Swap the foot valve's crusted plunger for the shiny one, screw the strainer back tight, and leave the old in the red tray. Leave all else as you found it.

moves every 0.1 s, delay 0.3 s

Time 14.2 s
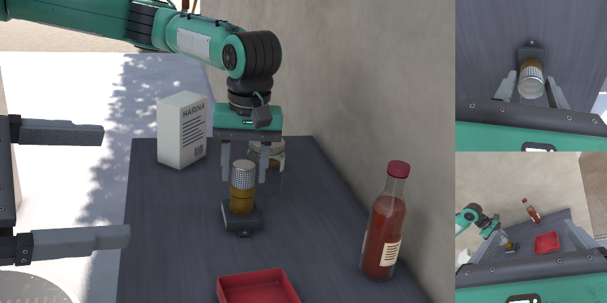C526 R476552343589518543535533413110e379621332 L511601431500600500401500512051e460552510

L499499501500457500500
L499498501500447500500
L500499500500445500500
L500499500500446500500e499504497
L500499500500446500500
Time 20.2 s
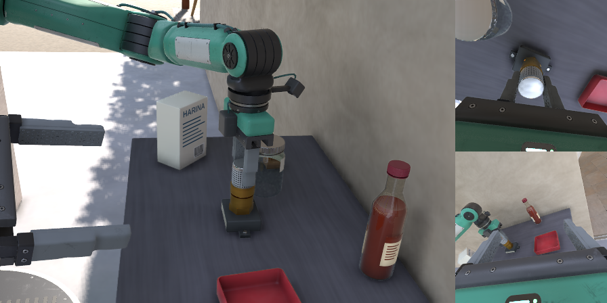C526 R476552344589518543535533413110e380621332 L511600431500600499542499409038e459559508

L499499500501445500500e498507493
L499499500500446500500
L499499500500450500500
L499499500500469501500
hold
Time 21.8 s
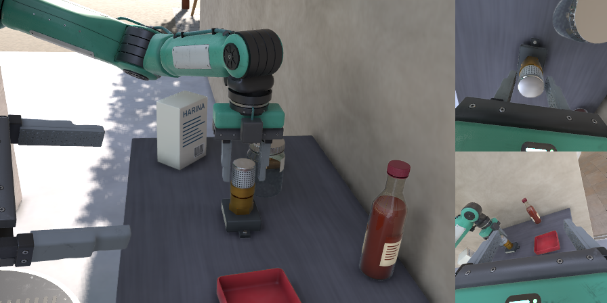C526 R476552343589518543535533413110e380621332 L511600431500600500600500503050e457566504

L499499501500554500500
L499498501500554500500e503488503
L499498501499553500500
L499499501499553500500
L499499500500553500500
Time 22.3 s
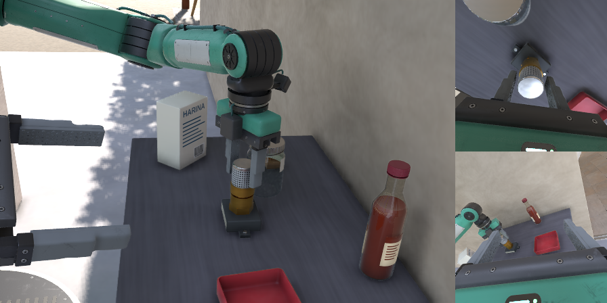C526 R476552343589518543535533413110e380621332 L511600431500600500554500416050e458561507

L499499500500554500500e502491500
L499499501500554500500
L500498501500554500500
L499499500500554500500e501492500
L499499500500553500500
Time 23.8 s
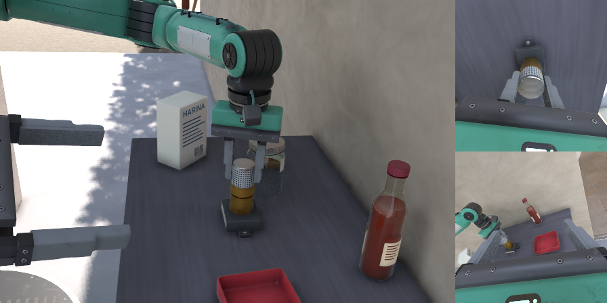C526 R476552344589518543535533413110e380621332 L511600431500600500400500509039e461551510

L500497500500444500500
L500497501500445500500
L500497501500445500500e499505497
L500497500501445500500
L500496500501445500500
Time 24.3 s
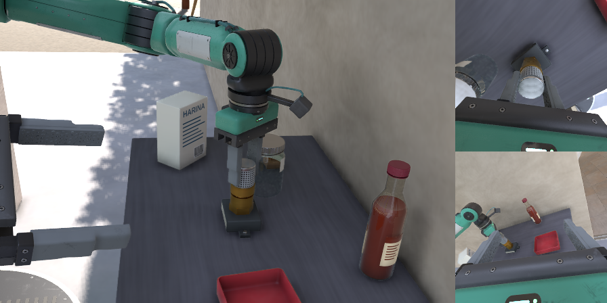C526 R476552344589518543535533413110e380621332 L511600431500600499442500418038e460555510

L500496500501445500500
L500496500501445500500e498505495
L499496500501445500500e498505495
L499496501501444500500e498506494
L499496500500445500500e498507493
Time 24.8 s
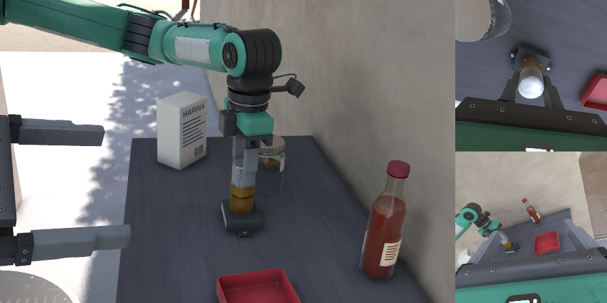C526 R476552344589518543535533413110e379621332 L511600431500600499541499409038e459559508

L499498501500445500500e498509493
L499499501500446500500
L499499501500449500500
L499498500500469500500
L499498500500490500500
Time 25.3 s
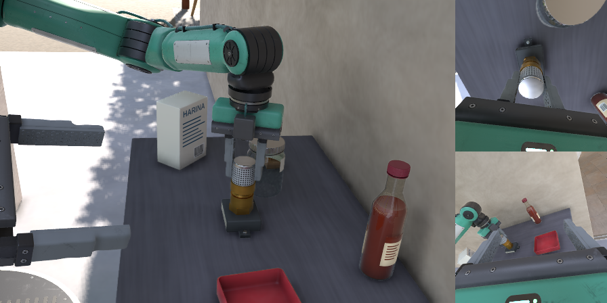C526 R476553343589518543535533413110e379620332 L511599431500600500600500491038e458563506

hold
L499499501
R499499501 L499498501
R501501505498499501500 L499493501
R503504512497498502492 L499486501
R507508522494497505500 L498477502500501499500e505486500
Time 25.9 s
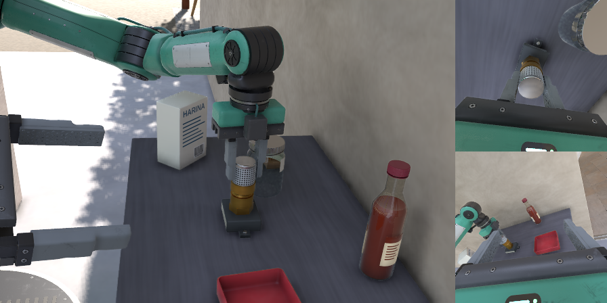C526 R476552343589518543535533413110e380621332 L511599431500600500596500529038e457567504

R511512531491496507492 L497470506501502498500e505483505
R514516539488495509500 L493469519501504497500e504487519
R516519543487494510492 L488473533501506497500e504483539
R516519545486493510500 L484478544501506497500e503475554
R516518545486493510492 L481484548501505497500e499469560
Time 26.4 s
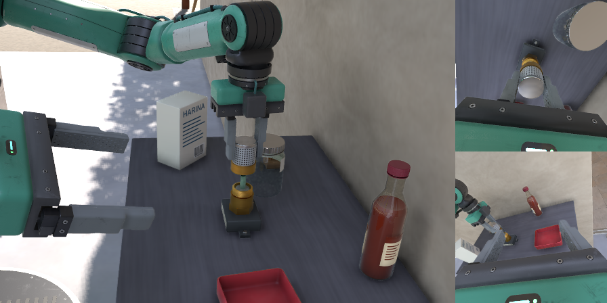C526 R480557355584530545538526411095e381618328 L510588433502600501596498526038e458562506

R516518545486494511500 L480487550501505497500e494468560
R516518544486494511492 L480488550501505497500e489478555
R515518541487494510500 L481490548501506498500e485484551
R515517538488494510493 L482491547502506498500e483481547
R515517539487494510500e564488517 L481493548502505497500e479487548
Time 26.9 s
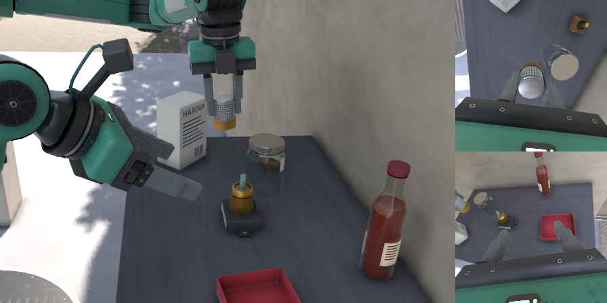C526 R490570382568560542546509412071e405599310 L499578460510599503598490515038e455547541

R516517543487493510492e568499534 L480495550501506497500e474496548
R516517545487493511500 L480497551501506497500e471502546
R515516544486493511492e559487537 L480497551501505497500e467501545
R515517542487493510500e554473530 L480500551502506497500e464501544
R516517541487494510494e550469528 L480501550502506496500e460501542
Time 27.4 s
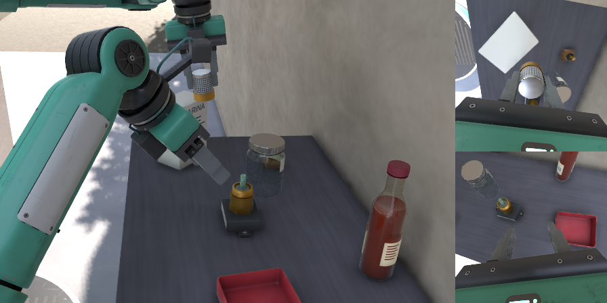C526 R498579403553578533555498417056e432592317 L490576484516599504599484504038e445542562

R514515537488494509500e544469530 L480504549501505496500
R512513533490495508500e536472527 L481507549501505497500
R508509524493496506500e525480521 L483510544502506497500
R505505514496498504500e515487514 L485511537502505497500
R502502506501508503500e507491505 L488509526501503498500
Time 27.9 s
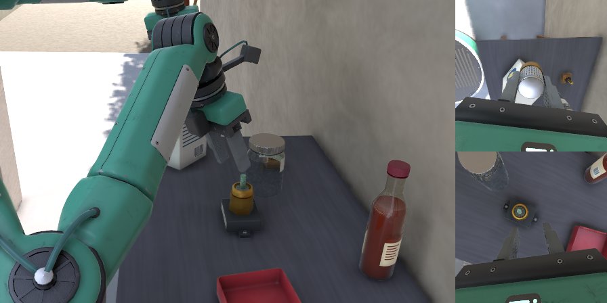C526 R506589426534593516566488426042e461580336 L478577511523597504597477493038e423542586

R500500501506519502500e503493500 L493506516501502499500
R500500499508525502500e501493496 L497503507
R500500499508525502500
R499499500506517501500
hold
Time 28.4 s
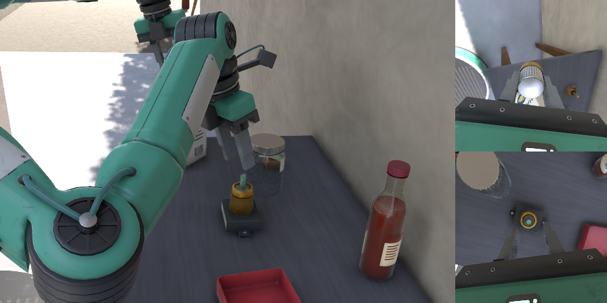C526 R508592432528595511550495413042e469571341 L472583527527596505595474486038e402544598

hold
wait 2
R499499499
R499498499 L500498498
R499498499
L499499499
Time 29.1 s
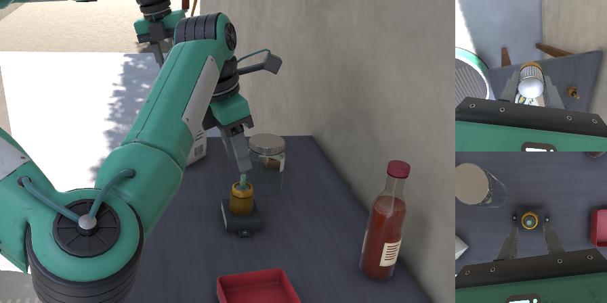C526 R508591432529595511536500407042e468572342 L472583527527596505595474486038e402544598

hold
hold
R500504501
R501510503500500500492
R503516504
R504520504500500500492
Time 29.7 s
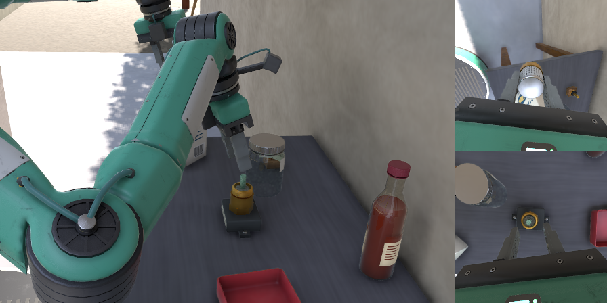C526 R508591432529595511536500407042e468572341 L472582527527596505595474486038e402544598

R504518503
R503513501
R501506500
hold
hold
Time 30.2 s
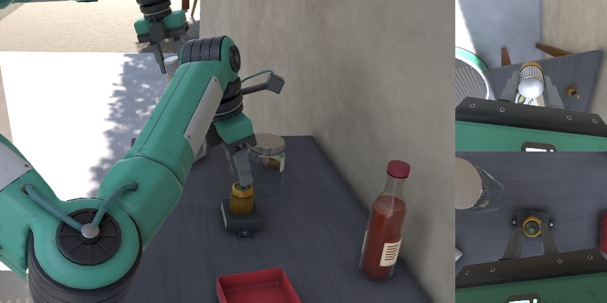C526 R510601434528595511536500407030e467575343 L472583527527596505595474486038e402544598

R499499499500500500470
hold
hold
hold
R500498500
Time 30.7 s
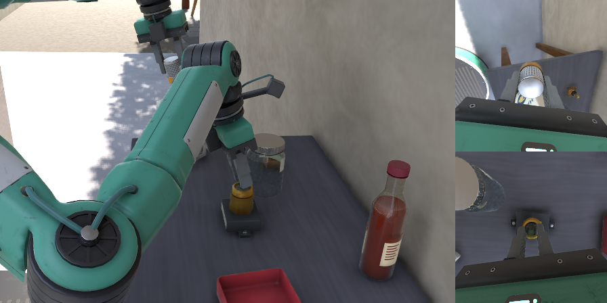C526 R510602434528595511536500407010e467576343 L472582527527596505595474486038e402544598

R500494500
R500487500
R499479500
R499474498500502499500
R499477491500505499500
R501483482500508500500e501483488
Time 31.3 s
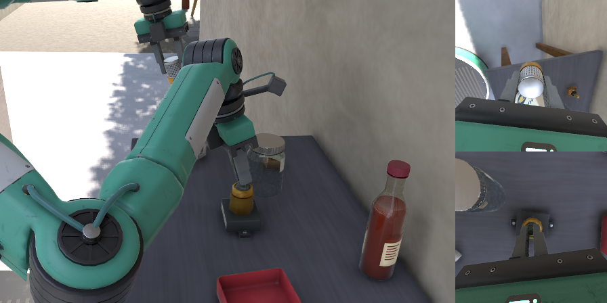C526 R510600434528595511536500407009e468575343 L472583527527596505595474486038e402544598

R502492468500509500500e493479472
R502498456500509500500
R502503450500509500500
R502506449500510500500
R502508449500510500500
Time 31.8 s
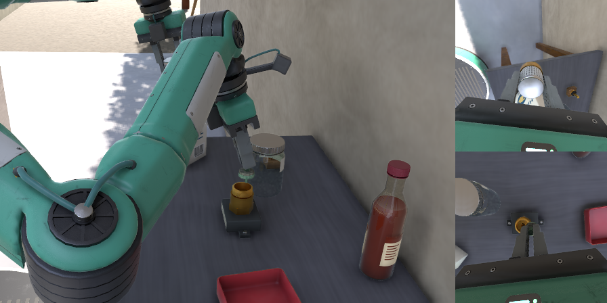C526 R511590426530595508526500403009e468567337 L472583527527596505595474486038e402544598

R503508449500510500500
R502508450500510500500
R502508451500510500500
R502506456499509500500
R501505463499507500500
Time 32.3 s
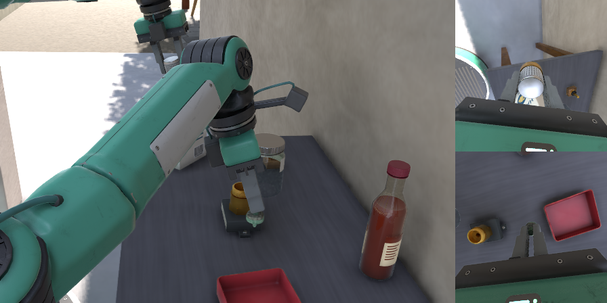C526 R514594398530595503508500400009e454564317 L472582527527596505595474486038e402544598

R500503476500505500500
R500501485500503499500
R500500493
hold
hold
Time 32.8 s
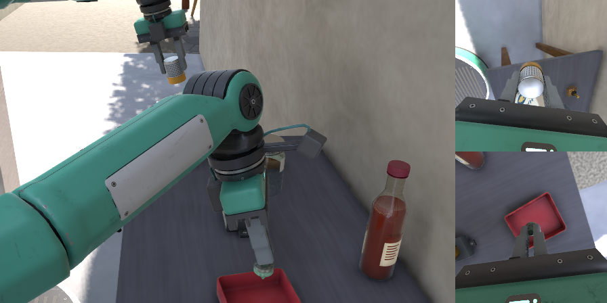C526 R516598377530595498493500400009e442560306 L472582526527596505595474486038e402544598

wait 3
R499498501
hold
R499499501
hold
hold
R499502500
R499507500
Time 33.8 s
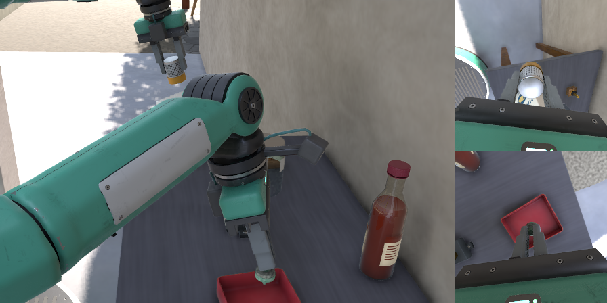C526 R516598375531595497492500400009e441560305 L472582526527596505595474486038e402544598

R499514500
R499519500
R499521500
R499519499
R499514500
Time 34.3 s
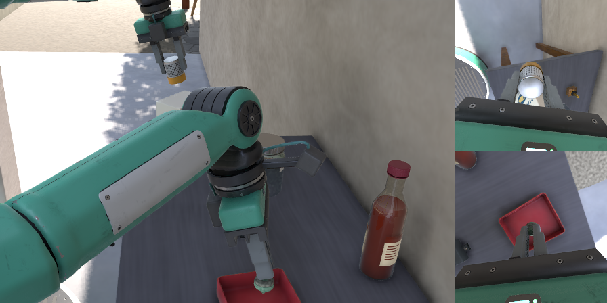C526 R516603375531595497492500400009e441561305 L472582526527596505595474486038e402544598

R499509500
R499505500
R499503500500500500526
hold
hold
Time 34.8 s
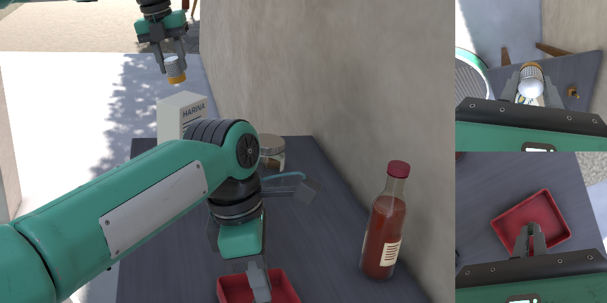C526 R516612375531595497492500400009e440564305 L472582526527596505595474486038e402544598

hold
R499498500
R498494500
R496488501
R493480502500499500500
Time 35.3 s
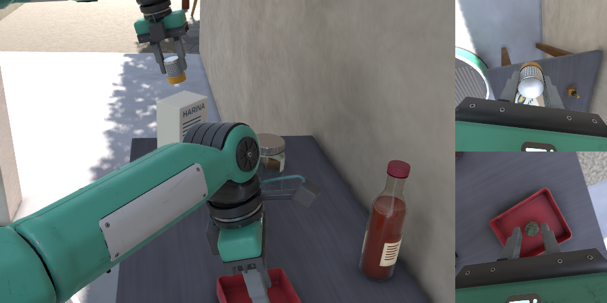C526 R516613375530595497492500400035e440564305 L472582527527596505595474486038e402544598

R492474503500497500500
R494474511500493500500
R498478522500489501500
R503481535500487501500
R506484545500487501500e532506526
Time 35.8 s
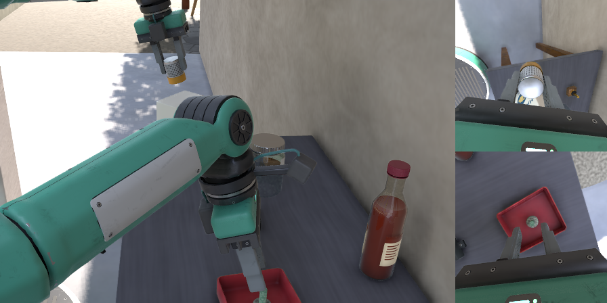C526 R514603376531595498495500400035e439561304 L472582526527596505595474486038e402544598

R507487549500487501500
R508488550500487500503
R508489550500487500500
R509489550499487501500
R509489550500486501500
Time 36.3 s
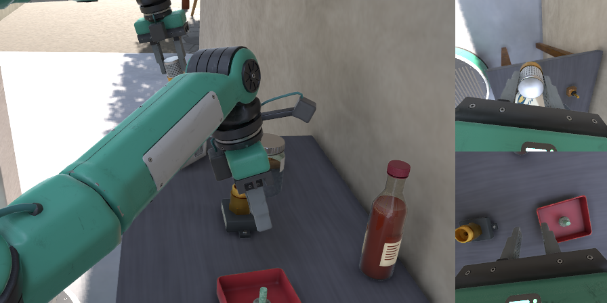C526 R516594401529596506522500403035e456564319 L472582527527596505595474486038e402544598

R508490550500486500500
R508491550500486500500
R508491550500486500500
R509492550500486500500
R509494550500486500500
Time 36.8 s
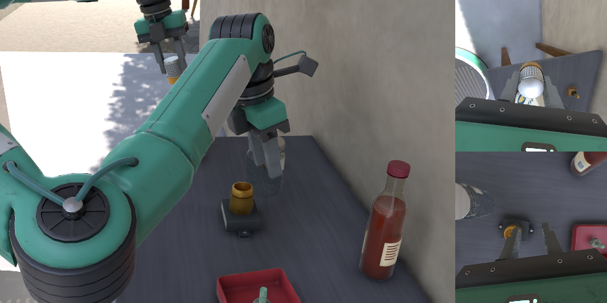C526 R519589426525596511545499411038e468565336 L472582527527596505595474486038e402544598

R508496549500486500500
R508498549500486500500
R508502549500486501500
R508506549501486501500
R507514546501485500500
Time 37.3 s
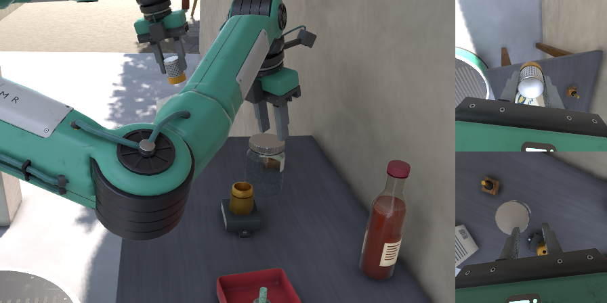C526 R524586455521596517567499426038e479562360 L472583527527596505595474486038e402544598

R507520542500485500503
R505524534500486500500
R504524525500489500500
R502520514500493500500
R501511507501496499500
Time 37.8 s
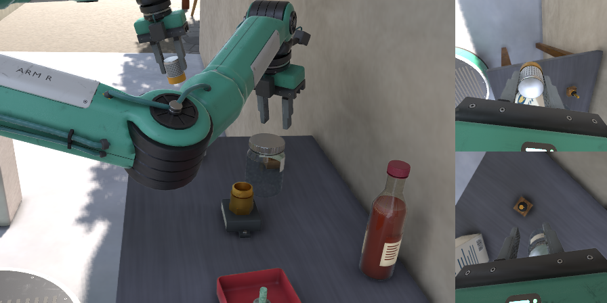C526 R527594481513597522585500448041e482561384 L472583527527596505595474486038e402544598

R500505502501498499500
hold
hold
hold
hold
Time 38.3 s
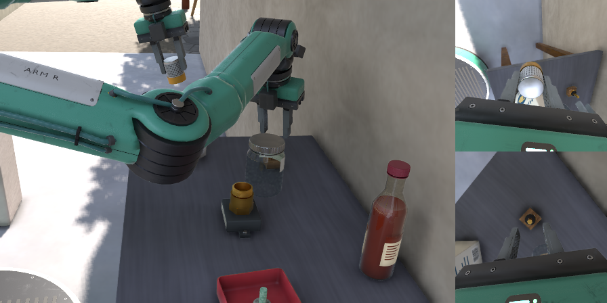C526 R528602487511597523590500457041e482563391 L472582527527596505595474486038e402544598

hold
R500499498
hold
R499498498
hold
R499499499
hold
R499504501
